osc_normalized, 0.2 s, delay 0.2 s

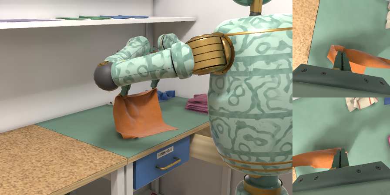R 596 -18 980, 37 6 -93, 17 -98 1, 2. L 559 174 979, 37 7 -93, 18 -98 0, 2. Base. Camera -598 1001 1312, 75 -61 -24, -63 -78 0

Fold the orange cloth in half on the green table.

[-0.115, -0.021, 0.107, 0.000, 0.000, 0.000, 0.94, -0.113, -0.024, 0.112, 0.000, 0.000, 0.000, 0.93, 0.000, 0.000, 0.000]
